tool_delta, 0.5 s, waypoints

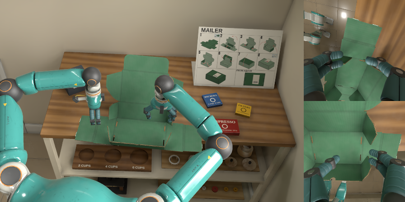R 84 1110 918, -1 99 14, 100 1 -2, 70, tips 0 -44 144, 12 43 145, -12 43 145. L -188 1112 916, -1 100 0, -11 0 99, 48, tips 0 33 130, 12 -32 131, -12 -33 131. Base. Camera 1234, 3 74 67, 100 -4 0

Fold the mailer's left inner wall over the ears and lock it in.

R500499500500500500499t500500500i500499500m500500500 L501500500500500500500t500500500i500500500m500500500 B506522498
